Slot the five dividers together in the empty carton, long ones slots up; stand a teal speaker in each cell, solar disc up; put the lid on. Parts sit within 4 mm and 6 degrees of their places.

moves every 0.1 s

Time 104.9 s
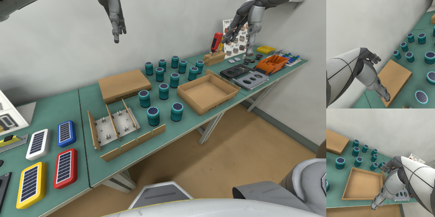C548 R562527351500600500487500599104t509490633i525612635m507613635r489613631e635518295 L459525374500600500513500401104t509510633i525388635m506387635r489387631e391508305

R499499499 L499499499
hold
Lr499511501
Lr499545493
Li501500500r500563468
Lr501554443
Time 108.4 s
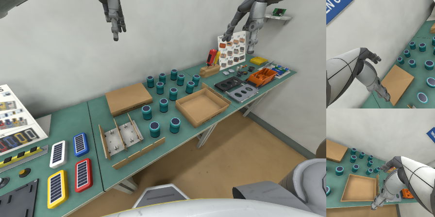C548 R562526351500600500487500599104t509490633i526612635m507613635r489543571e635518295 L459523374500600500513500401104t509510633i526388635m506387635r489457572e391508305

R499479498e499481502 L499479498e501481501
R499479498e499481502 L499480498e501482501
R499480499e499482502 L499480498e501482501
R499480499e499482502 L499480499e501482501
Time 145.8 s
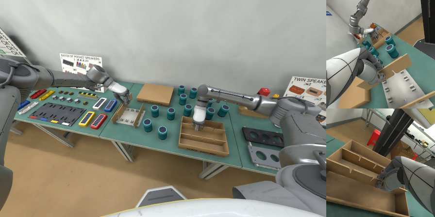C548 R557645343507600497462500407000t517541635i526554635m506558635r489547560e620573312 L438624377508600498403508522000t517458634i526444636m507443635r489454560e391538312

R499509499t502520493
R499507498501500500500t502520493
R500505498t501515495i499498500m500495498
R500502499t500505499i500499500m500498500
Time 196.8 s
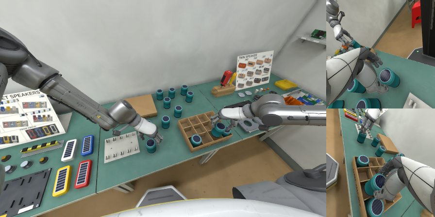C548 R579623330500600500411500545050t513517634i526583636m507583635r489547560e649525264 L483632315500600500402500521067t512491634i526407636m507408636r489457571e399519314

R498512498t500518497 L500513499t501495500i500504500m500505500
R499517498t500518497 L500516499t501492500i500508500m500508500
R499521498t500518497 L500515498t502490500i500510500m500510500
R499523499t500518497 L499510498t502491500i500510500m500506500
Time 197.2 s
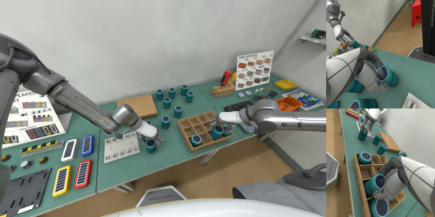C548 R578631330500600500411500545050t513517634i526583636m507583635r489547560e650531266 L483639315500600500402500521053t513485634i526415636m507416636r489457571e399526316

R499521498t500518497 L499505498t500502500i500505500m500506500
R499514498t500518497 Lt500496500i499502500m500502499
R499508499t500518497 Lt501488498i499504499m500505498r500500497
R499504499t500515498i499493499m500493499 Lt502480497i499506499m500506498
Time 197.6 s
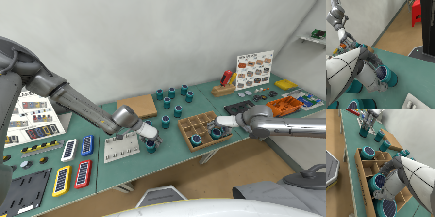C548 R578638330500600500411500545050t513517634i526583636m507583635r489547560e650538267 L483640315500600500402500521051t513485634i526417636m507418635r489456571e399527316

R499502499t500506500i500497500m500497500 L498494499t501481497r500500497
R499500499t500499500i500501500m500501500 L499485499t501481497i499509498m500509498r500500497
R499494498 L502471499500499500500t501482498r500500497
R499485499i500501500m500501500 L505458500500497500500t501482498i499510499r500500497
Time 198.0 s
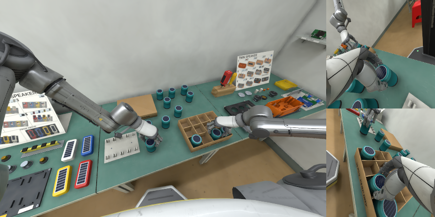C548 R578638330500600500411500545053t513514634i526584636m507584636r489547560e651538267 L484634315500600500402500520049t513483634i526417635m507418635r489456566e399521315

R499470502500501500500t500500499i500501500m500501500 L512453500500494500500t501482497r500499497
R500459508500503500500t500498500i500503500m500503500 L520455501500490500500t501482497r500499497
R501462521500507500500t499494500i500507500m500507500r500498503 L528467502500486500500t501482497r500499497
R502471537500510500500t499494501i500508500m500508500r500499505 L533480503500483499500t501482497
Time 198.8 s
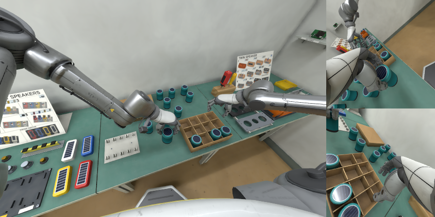C548 R580620356499600499425500566067t512509634i526593636m507593636r489545568e648538274 L508614318499600500402499478049t513483634i526417636m507418635r489454561e411514317

R501503534502510499500r500499503 L536499502501481499500t501482497
R500504520502507499500e496514513 L536499502501481499500t501482497
R500503508 L536499503501482499500t501482497
R500501501 L536499503501482499500t501482497e540511509
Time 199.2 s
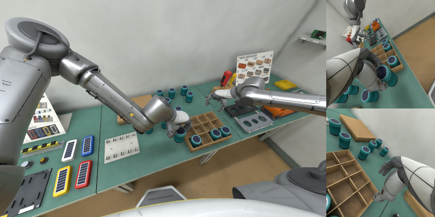C548 R581622367500600500433500574067t512509634i526593636m507593636r489544571e647545280 L524615319500600499412500452049t513483634i526417636m507418635r489453560e424522323

L536499503501481500500t501482497e546508506
L537499503501481500500t501482497e548508504
R499499499500500500500 L537499504501482499500t501482497e546508502
L536499504501482499500t501482497e547507499
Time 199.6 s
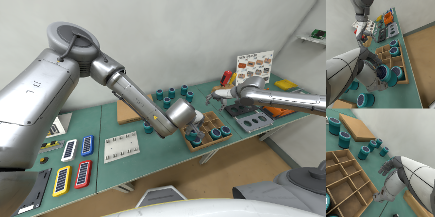C548 R581622367500600500433500574067t512509634i526593636m507593636r489544571e646545280 L540614322500600499429499429049t513483634i526417636m507418635r489453560e444524325

L536499504501481500500t501482497
L536499503501481500500t501482497
L535501502501482499500t501482497
L531503503501484500500t501482497e542510491
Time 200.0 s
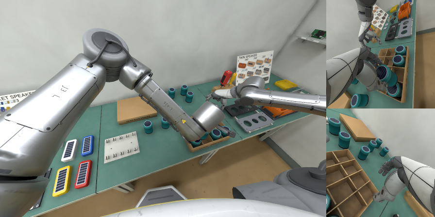C548 R581621367500600500433500574067t512509634i526593636m507593636r489544571e646545280 L555615323500600499452499413049t513483634i526417636m507418635r489453560e463527323

L522507502501489500500t501482497
L513511501501494499500t501482497e517522497
L505514500501497499500t501482497e505530501
L500514500t501482497e501525501
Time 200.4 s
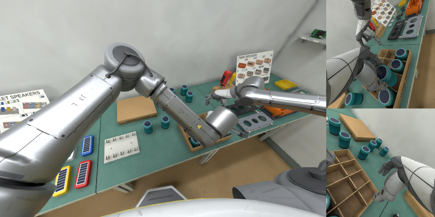C548 R581622368500600500433500574067t512509634i526593636m507593636r489544571e646545280 L562620325500600500462500407049t513483634i526417636m507418635r489453560e471535321

L499509499t501482497
Lt501482497
L500498498t501482497
Lt501482497
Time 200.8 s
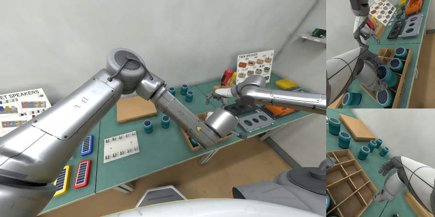C548 R581620367500600500433500574067t512509634i526593636m507593636r489544571e646544280 L562621324500600500462500407049t513483634i526417636m507418635r489453560e471536321

Lt501482497i498510498
R498497499 L499502500t501482497e500509500
R496494501 L499507501t501482497e498516502
R489494506500501500500 L499512501t501482497e497523501
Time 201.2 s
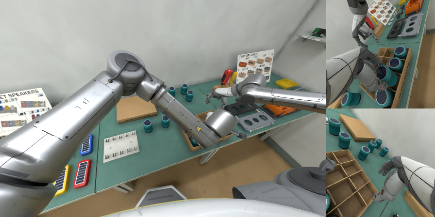C548 R580619368500600500433500574067t512509634i526593636m507593636r489544571e646543280 L562622325500600500462500407049t513483634i526417636m507418635r489453560e471539322

R479495512500502500500 L499516500t501482497e499524500
R468498519500503500500 L499522498t501482497e498534499
R460497526501504500500 L499524499t501481497m500508498e497536498
R456498528501504500500 L499522499t501481497e496534497
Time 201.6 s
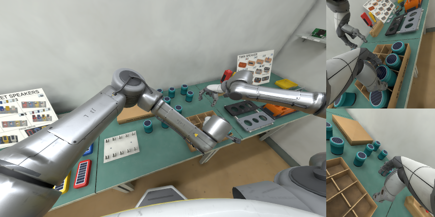C548 R568618376500600500436500577067t512509634i526593636m507593636r489544571e641553291 L562632325500600500462500407049t513483634i526417635m507418635r489453560e469553321

R454498528501504500500 L499516499t501481497e497531496
R455498528501504500500 L499510498t501482497e497520497
R455498528501504500500 L499506498t501485498i499508499m500507499e500510498
R455498528501504500500 Lt500494500i500503500m500503500
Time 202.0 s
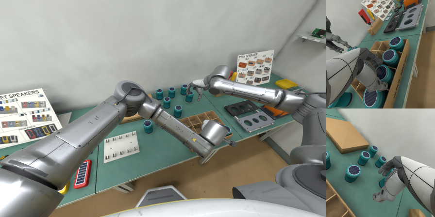C548 R549618389500600499441500581067t512509634i526593636m507593636r489544571e627564307 L562638325500600500462500407049t513483634i526417635m507418635r489453560e468562320

R455498528501505499500 L499500499t500501500i500499500m500499500
R455499528501505499500 L499495499
R455499528501504500500 L499488498i500499500m500499500
R455498528501504500500 L497481499t500501500i500499500m500499500
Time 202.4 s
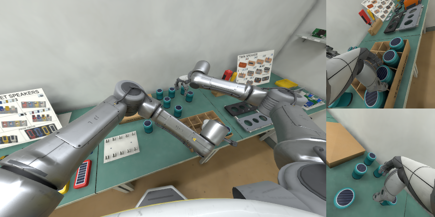C548 R529618402500600499446501584067t512509634i526593636m507593636r489544571e609569322 L562636325500600500462500407053t513485634i526416636m507417636r489453560e468561320

R456499528502504500500 L494478500500501500500t500502500i500497500m500497500
R456501527502504500500 L480481503500504500500t499505500i500494500m500493500r500501503
R457502527501504500500 L466486507500507500500t499506500i499493500m500491500r500501505e463484511
R458505527501504500500 L455491510500509500500r500501506e451483511
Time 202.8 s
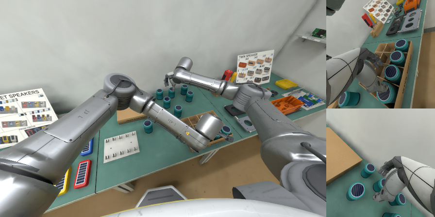C548 R510618415500600499452501588067t512509634i526593636m507593636r489544571e587571332 L554628327500600500457500410063t512489634i526410636m507410636r489454563e458555324

R460510526502504500500 L451494511500509500500t500502500m500497500r500501506
R465516522502504500500 L450496511500510501500r500501505
R471520518 L450498511500510501500r500502504e441490500
R482520511502502500500 L449498512499510500500e440489496
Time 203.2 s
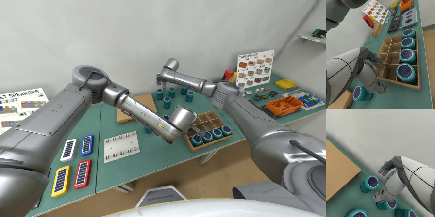C548 R496626425500600499456501590067t512509634i526593636m507593636r489544571e567573336 L534626332500600501444501417068t512491634i525408636m507407636r489456570e435550325

R492517504 L449499512499510500500e443486493
R498510500 L449500511500510500500r500500501
R501503499 L450500511500510500500
R501499499 L450500511499510501500
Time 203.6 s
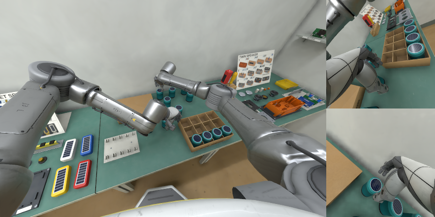C548 R493630427500600500457500590067t512509634i526593636m507593636r489544571e563575336 L512626337501600501432501427068t512491634i525408636m507407636r489456571e410545321

L450500511499510501500e454482482
L452500512500510500500e459482480
Re496497502 L453502511500509500500e465482480
L455504510499508500500
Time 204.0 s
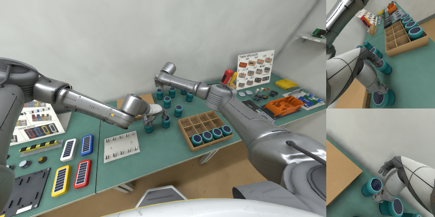C548 R494630427500600500457500590067t512509634i526593636m507593636r489544571e563575336 L490627343500600501422501438068t512491634i525408636m507407636r489456571e392538312

L460504510499508500500
L471507507500506500500
L483507504500503501500
L493505501
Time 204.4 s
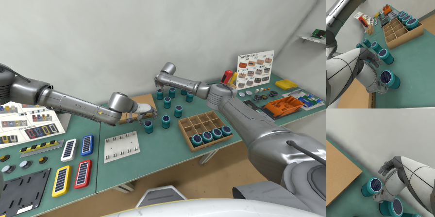C548 R494630427500600500457500590067t512509634i526593636m507593636r489544571e564575336 L477630346500600501416501445068t512491634i525408636m507407636r489456571e384535307

L499501500
L501500499500500500500
hold
hold
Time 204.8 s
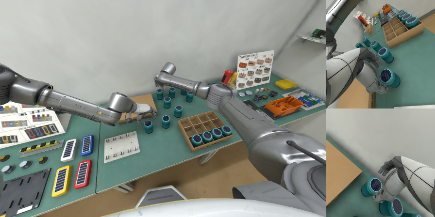C548 R494630427500600500457500590067t512509634i526593636m507593636r489544571e563575336 L477631346500600500416500445068t512491634i525408636m507407636r489456571e384535307

hold
hold
R502499498 L502499499
hold
hold
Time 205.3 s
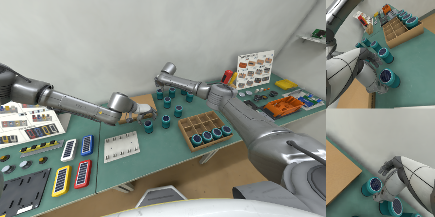C548 R494630427500600500457500590067t512509634i526593636m507593636r489544571e564575336 L477631346500600500416500445068t512491634i525408636m507407636r489456571e384535307

hold
R500503498
R499507498t500502500i500499500m500498500
R500513498t501505500i500496500m500495500
R500516499t501508500i500493500m500491500
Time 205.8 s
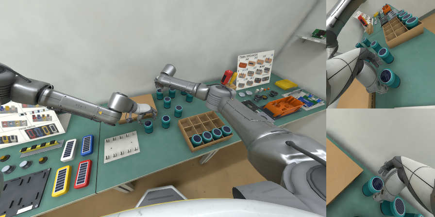C548 R494634426500600500457500590064t512511634i526591636m507591636r489544571e563576336 L477631346500600500416500445068t512491634i525408636m507407636r489456571e384535307

R500514499t502510500i500490500m500490500
R500509498t502509500i500490500m500495500
R501504498t500498500i500495500m500499500
Rt500500499i500498500m500498500
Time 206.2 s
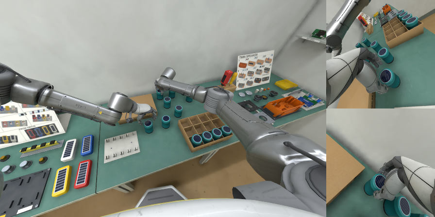C548 R494638427500600500457500590052t513516634i526583636m507584636r489544571e561579335 L477631346500600500416500445068t512491634i525408636m507407636r489456571e384535307

Rt500507499i499496499m500495499r500500499
R501499499t501515498i499493498m500492498r500500497
R501492498t501518498i499491499m500491498
R501483498t501518498i499492499r500500497
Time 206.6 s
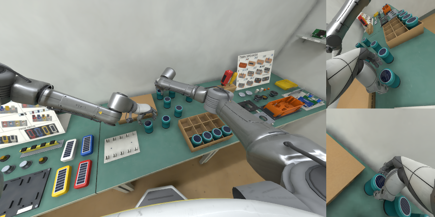C548 R494638426500600500457500590050t513516634i526582635m507583635r489544569e562578335 L477631346500600500416500445068t512491634i525408636m507407636r489456571e384535307

R502468497500499500500t501519498i499491499m500491498r500500497
R505455494t501518497r500500497
R513450489500498500500t501518497r500500497
R520454483499496500500t501518497r500501497e532479502 L501499498
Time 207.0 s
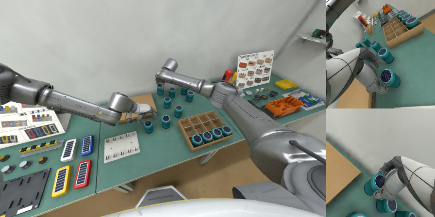C548 R496621424500600501455499590049t513517634i526582636m507583635r489544565e570572336 L477631346500600500416500445068t512491634i525408636m507407636r489456571e384535307

R530469476499494500500t501518497r500501497e543485496
R538482470499493500500t501518497r500501497
R543492467499492500500t501518497r500501497
R544496466499491500500t501518497
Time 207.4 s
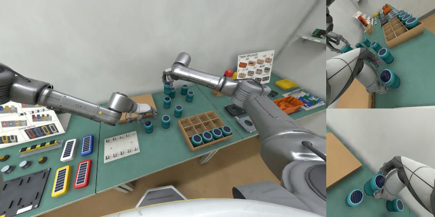C548 R511612412500600501447499585049t513517634i526582636m507583635r489545562e592568332 L477630346500600500416500445068t512491634i525408636m507407636r489456571e384535307

R543499465499491500500t501518497r500501499
R543499465499491500500t501518497r500501499
R542499465498492500500t501518497
R543499466498492500500t501518497
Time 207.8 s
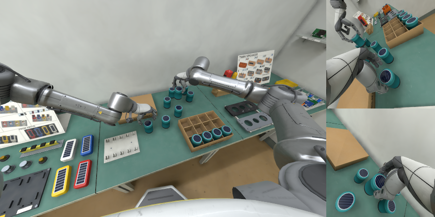C548 R530612398500600501437499577049t513517634i526582636m507583635r489546560e614566320 L477630346500600500416500445068t512491634i525408636m507407636r489456571e384535307

R543499466499491500500t501518497
R543498466499491500500t501518497e538482468
R542499465499492500500t501518497e535479467
R542499465499492500500t501518497e532476466
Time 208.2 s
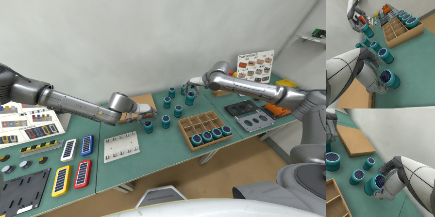C548 R548613383500600501427499569049t513517634i526582636m507583635r489546560e631559305 L477630346500600500416500445068t512491634i525408636m507407636r489456571e384535307

R543498465499491500500t501518497
R543498465499491500500t501518497
R542499465499492500500t501518497
R542498466499492500500t501518497
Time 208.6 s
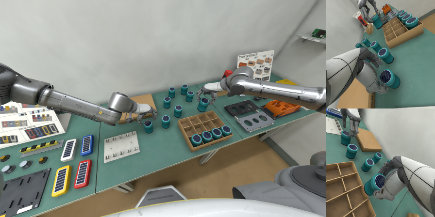C548 R567613369500600501419499559049t513517634i526582636m507583635r489546560e643547287 L477630347500600500416500445068t512491634i525408636m507407636r489456571e384535307

R542499466498492500500t501518497
R541501466499492500500t501518497
R537508470499492500500t501518497
R531515475499494500500t501518497
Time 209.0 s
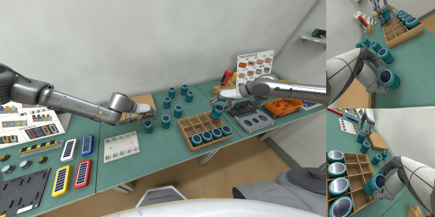C548 R584615355500600501413499548049t513517634i526582636m507583635r489546560e648534273 L477630347500600500416500445068t512491634i525408636m507407636r489456571e384535308

R520517484499496500500t501518497
R509514493t501518497
R501508498t501518497
Rt501518497
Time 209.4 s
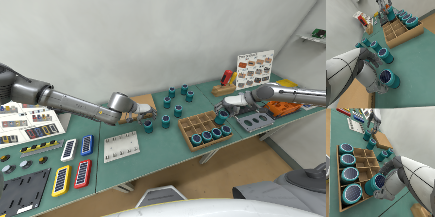C548 R590621351499600500411499545049t513517634i526582636m507583635r489546560e649533270 L477631347500600500416500445068t512491634i525408636m507407636r489456571e384535307

Rt501518497
R500497498t501518497
Rt501518497 L499500499
R498499498t501518497 L500503499
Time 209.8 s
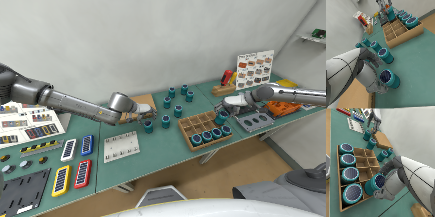C548 R590621351500600500411500545049t513517634i526582636m507583635r489546560e649533271 L477631347500600500416500445068t512491634i525408636m507407636r489456571e384535307

R496500498t501518497 L500508498t500499500i500501500m500502500
R497503499t501518497 L500514499t501496500i500504500m500506500
R498507499t501518497 L499517499t501492500i500508500m500509500
R499513499t501518497 L499514499t502490500i500510500m500510500
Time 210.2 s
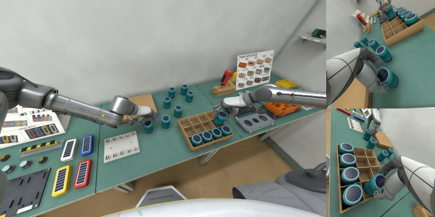C548 R589623351500600500411500545049t513517634i526582636m507583635r489546560e649535271 L477636347500600500416500445060t512488634i525412636m507413636r489456571e384541308

R500517499t501518497 L499509499t500499500i500510500m500506500
R500522498t501518497 L500504499t499503500i500505500m500505500
R499523498t501518497 Lt500497499i500501499m500502499
R499519499t501518497 Lt501487499i500502499m500503499r500500498
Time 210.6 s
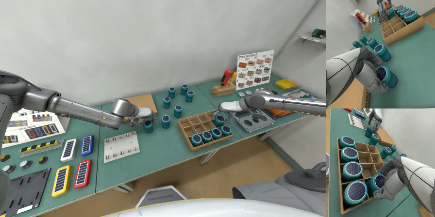C548 R589633350499600500411500545049t513517634i526582636m507583635r489546560e649541273 L477639347500600500416500445053t512488634i525419636m507419636r489456571e384543308

R499512499t501518497 L498499499t502480498i500505499m500505498r500500497
R499506498t501518497 L499493498t502480497i499507499m500507498r500500497
R499503499t501513498i499493499m499493498 L500484498t501481497i499509499m500509498r500500497
R499501499t500505500i500498500m500497500 L504470498500499500500t501482498i499510499m500511498r500500497
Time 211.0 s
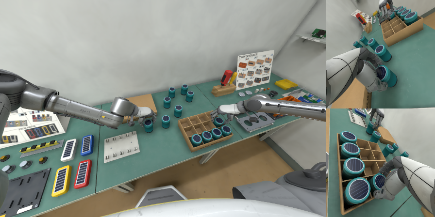C548 R589638350500600500411500545049t513517634i526582636m507583635r489546560e649544274 L477636346500600500416500445050t513484634i526418635m507418635r489456568e384541308

Rt500499500i500501500m500501500 L510458497500498500500t501482498r500500497e509464503
R500493499 L522456495500495500500t501482497r500500497e516465507
R499486499i500501500m500501500 L533461493500492500500t501481497m499509497r500499497e524475512
R497480501t500499500i500501500m500501500 L541471492500491500500t502481497r500499497
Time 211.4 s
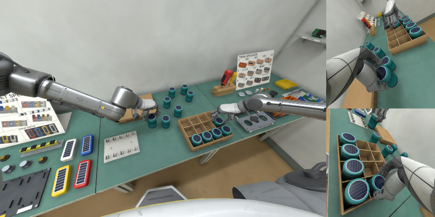C548 R589635351500600500411500545053t513515634i526583636m507584636r489546560e649543273 L486619345500600500421500439050t513485634i526419636m507419636r489456564e389528310

R493478506500502500500t500498500i500503500m500503500 L547479491500490500500t502481497r500499497
R484482517500505500500t499494500i500508500m500506500r500499503 L550487489500488500500t502481497
R474487529500507500500t499494500i500509500m500508500r500499506e491516524 L551493489500488500500t501481497m500509498r500499498e549507523
R467492536500508500500t499496500i499506500r500499507 L552497490501488500500t501481497e554508521
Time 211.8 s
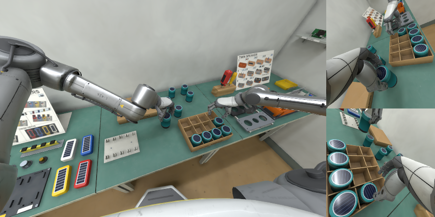C548 R583628358500600500414500551064t512510634i526590636m507590636r489546563e647544278 L508613341500600499432499427050t513485634i526419636m506419635r489455561e407529320

R465494539501509500500t500499500m500503500r500499506 L551499491501489500500t501481497r500498499e557510517
R464496539501510500500r500499505 L549502490501489500500t501481497e555511514
R463496540501510499500r500498504 L548503489501489499500t501481497e557511510
R463498540501509499500 L545508490501489499500t501481497e555516506
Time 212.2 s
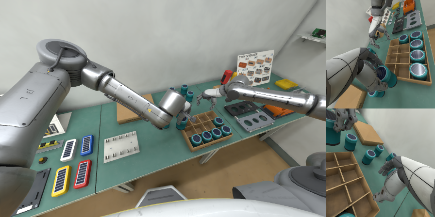C548 R567626376500600499422501563067t512509634i525592636m507593636r489544570e639556293 L530614337500600500446500416050t513484634i526419636m507419636r489453560e432533326

R463500540501509500500 L539512492501491500500t501481497e548517503
R463499541501510500500 L526514494500494500500t501481497e532517501
R463498541502510500500 L512512496t501481497e516513500
R463499540502510499500 L502507498501499499500t501481497
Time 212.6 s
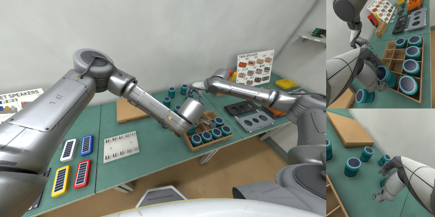C548 R552626394500600499432501573067t512509634i525592636m507593636r489543571e625566309 L542620335499600499454499411050t513484634i526419636m507419636r489453560e446539326

R463498539502510499500 L499500499t501481497
R464499539501510500500 Lt501481497
R465500539501509500500 Lt501481497
R465501539502509500500 L500499499t501481497
